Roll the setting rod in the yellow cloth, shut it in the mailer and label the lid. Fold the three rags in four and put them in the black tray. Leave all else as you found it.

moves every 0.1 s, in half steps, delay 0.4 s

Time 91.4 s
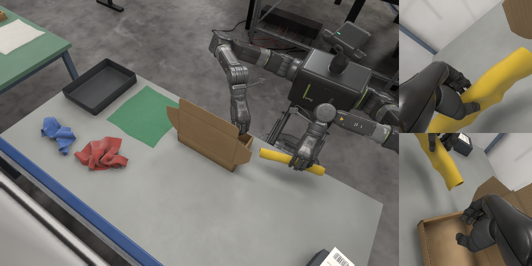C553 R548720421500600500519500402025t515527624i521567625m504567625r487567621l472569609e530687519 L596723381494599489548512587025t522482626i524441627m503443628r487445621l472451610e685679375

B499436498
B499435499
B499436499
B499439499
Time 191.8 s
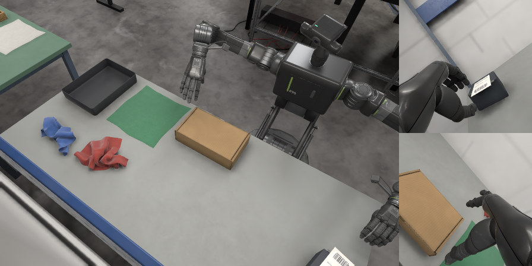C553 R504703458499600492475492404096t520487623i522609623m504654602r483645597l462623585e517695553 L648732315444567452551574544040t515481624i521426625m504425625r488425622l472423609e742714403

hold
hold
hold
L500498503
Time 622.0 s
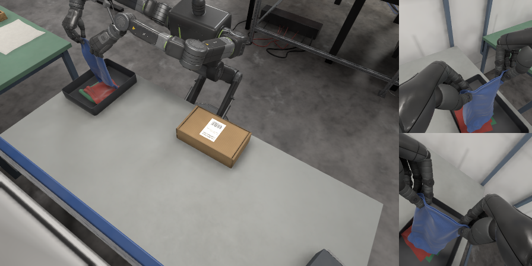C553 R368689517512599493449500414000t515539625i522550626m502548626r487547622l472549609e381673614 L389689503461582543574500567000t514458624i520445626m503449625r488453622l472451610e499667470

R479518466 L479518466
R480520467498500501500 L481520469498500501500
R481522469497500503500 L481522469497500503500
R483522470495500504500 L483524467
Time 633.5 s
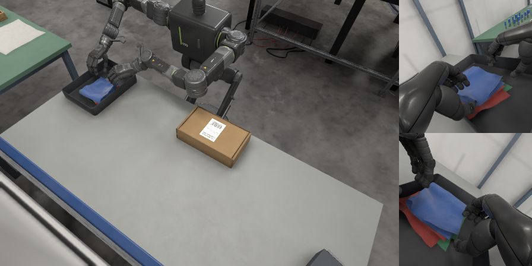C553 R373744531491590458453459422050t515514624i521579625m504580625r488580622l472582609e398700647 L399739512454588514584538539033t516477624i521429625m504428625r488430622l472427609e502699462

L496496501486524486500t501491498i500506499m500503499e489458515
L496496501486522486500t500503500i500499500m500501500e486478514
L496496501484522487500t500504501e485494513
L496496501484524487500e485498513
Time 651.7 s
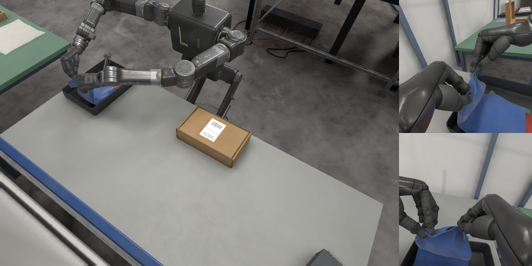C553 R357719491510582443429466438000t515547625i523553627m502546625r488547622l473549609e378688613 L374722483469582548595526518000t513462625i522449626m505448626r488453622l472451609e490696473

R499500498 L503500497
R495504491 L502502496
R493510485 L502506496
R493514485 L500508497
R496514493 L503508500498500501500
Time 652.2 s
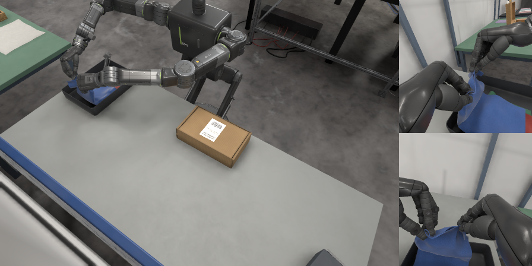C553 R357718491510582443430466438000t515547625i523553627m502546625r488547622l473549609e378688612 L374722483468582548595526519000t513462625i522449626m505448626r488453622l472451609e490696473

R502512506 L508508506496502501500
R511510517498502501500t504533483 L513508512496504501500
R518508527 L517508517496504501500
R520510530498502501500 L518508521496506501500
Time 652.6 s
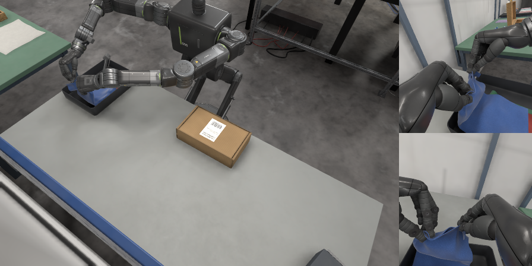C553 R356721488510582443430466438000t516547624i523553627m502546625r488547622l473549609e377688609 L373723481468582548595526519000t513462625i522449626m505448626r488453622l472451609e489697474

R519510529500502503500 L517506520493506501500e509496489
R518510527500502503500 L515506518491508502500e506496492
R518508527500502503500 L517504517491508502500e509498492
R519508529498502501500 L515506518493508504500e508502494
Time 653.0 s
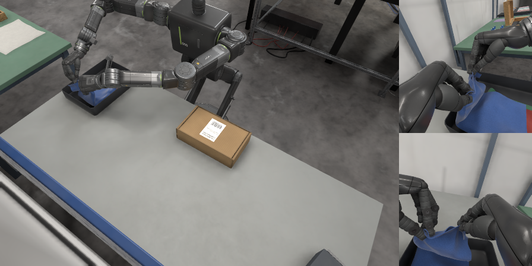C553 R358724491509581443429465439000t516547624i523553627m502546625r488547622l473549609e378690612 L375725484468583546595527516000t513462625i522449626m505448626r488453622l472451609e490698473

R520508527498502501500 L515506518493508504500
R518510527500502503500 L515508518493508501500
R518510524500502503500 L514508517493506501500
R518512524500504503500 L514508517491506502500
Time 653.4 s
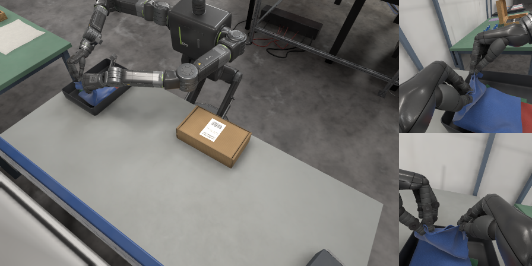C553 R361726497507581442429463440000t516547624i523553627m502546625r488547622l473549609e379691617 L377727487469585543595529510000t513462625i522449626m505448626r488453622l472451609e493698470

R519512523 L514510517491506502500
R518514524498502501500 L515510518493508504500
R516516523497502503500 L515512518494508502500
R518518521 L514512517493506501500
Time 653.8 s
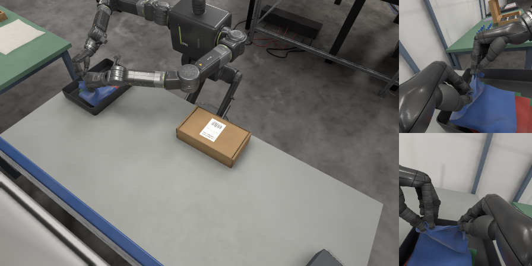C553 R364729502505581441429462441000t516547624i523553627m502546625r488547622l473549609e381693623 L379729491470587540595531504000t513462625i522449626m505448626r488453622l472451609e495698468

R517518520500502503500 L514514517493506501500
R513514518 L513512515494506502500
R512512514 L510510512496504501500
R508506509 L508504506496502501500
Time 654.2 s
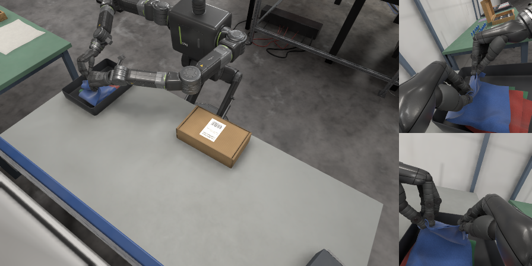C553 R367732507502580440428460443000t516547624i523553627m502546625r488547622l473549609e383694627 L382732494471588537595533497000t513462625i522449626m505448626r488453622l472451609e496699467

L505500503498502501500
R503498500500502500500
R503498500
hold
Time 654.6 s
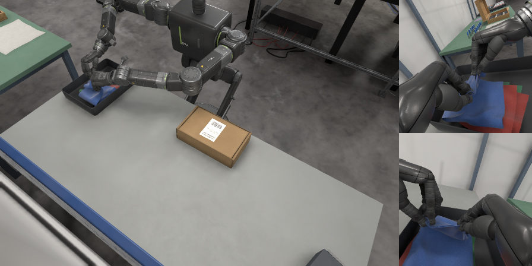C553 R369736510501580440428459444000t516547624i523553627m502546625r488547622l473549609e385695630 L383735497471590534594533493000t513462625i522449626m505448626r488453622l472451609e497699466

hold
R503498503 L504498502
R505502506498500501500 L507502505498502501500
R508508509 L509506508496502501500
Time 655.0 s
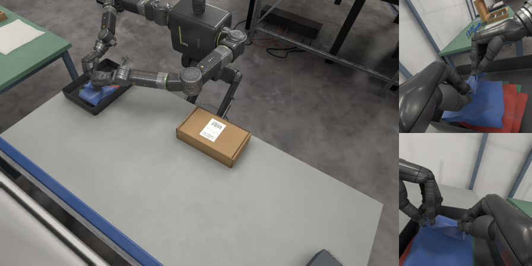C553 R369736510501580440428459444000t516547624i523553627m502546625r488547622l473549609e385695630 L383735497471590534594533492000t513462625i522449626m505448626r488453622l472451609e497700466

R509512514498502501500 L512510511496504501500
R510514515500502503500 L512512514494506502500
R510516515500502503500 L510514512494506502500
R512516514 L512514511494504502500
R510516512498502501500 L512514511496504501500
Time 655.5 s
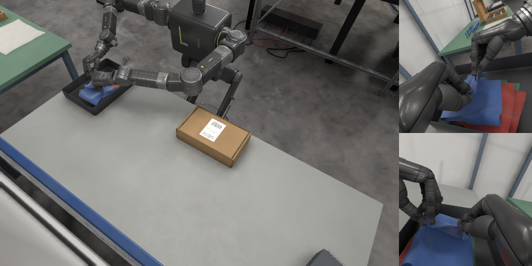C553 R370738511500580440428458444000t516547624i523553627m502546625r488547622l473549609e385695631 L384737498471590532594534491000t513462625i522449626m505448626r488453622l472451609e498700466

R510516512 L512514511496504501500
R509516514 L512516514496504501500e497498500
R509518514 L510516512496504501500
R509518511500502503500 L510514512
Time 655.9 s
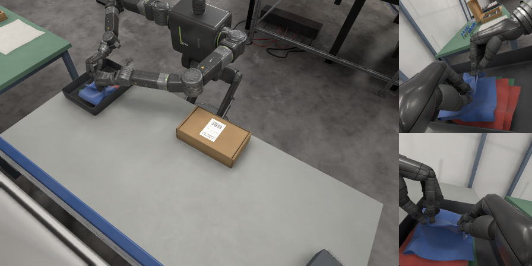C553 R372741514498580440428457445000t516547624i523553627m502546625r488547622l473549609e386695633 L386740501471591530593534486000t513462625i522449626m505448626r488453622l472451609e498701465

R508516509 L511512509497502500500
R506512508 L508510506497502500500
R504506505 L505506503
hold
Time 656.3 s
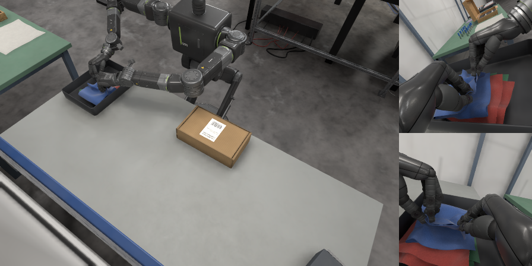C553 R373746516497579439428456446000t516547624i523553627m502546625r488547622l473549609e387696634 L387744503471591528592535483000t513462625i522449626m505448626r488453622l472451609e499701465

hold
R501498502
R505498509 L507498505
R509498514 L509498508
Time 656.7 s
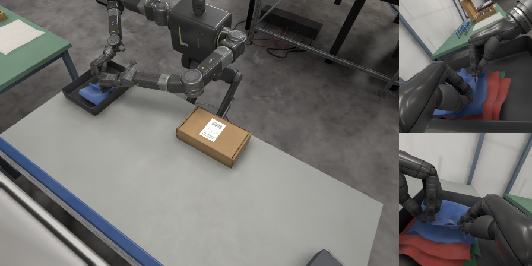C553 R374748517496579439428456447000t516547624i523553627m502546625r488547622l473549609e387696634 L388746504471592527592534481000t513462625i522449626m505448626r488453622l472451609e499702465

L508498506
R502496506
hold
hold
Rt504532483i496480491 L503498500500502500500t506465483
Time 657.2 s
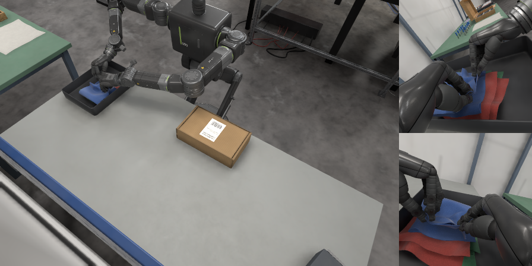C553 R375748519496579439428456447000t516547624i523553627m502546625r488547622l473549609e388696635 L389746505471592527592534481000t513462625i522449626m505448626r488453622l472451609e499701465

Rt502519490i497486494m502499498r499507501l498506501 Lt504476489i498511495m500504497r499494500l499495501
Rt500494499i498503499m501514501r498516501l498513501 Lt502499497i499493499m499490499r499485501l498487501
Rt500480501i500515499m500522501r499525501l500524500 Lt502516499i500483500m499482499r499475501l500477500
Rt500477501i499518499m501519501r500517499 Lt502519500i500481499m500484500r500481500l501480499
